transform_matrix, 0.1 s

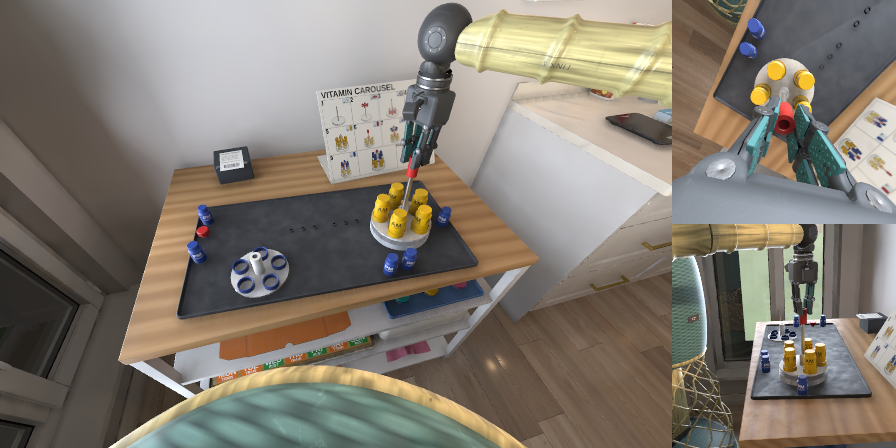R 700 1 1045, -1 0 -100, 67 74 -1, 21. Camera 128 23 1373, 67 20 -71, 29 -96 0
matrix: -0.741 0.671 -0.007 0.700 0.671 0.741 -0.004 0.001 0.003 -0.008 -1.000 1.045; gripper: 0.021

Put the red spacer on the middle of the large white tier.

matrix: -0.741 0.671 -0.007 0.700 0.671 0.741 -0.002 0.002 0.004 -0.006 -1.000 1.019; gripper: 0.013
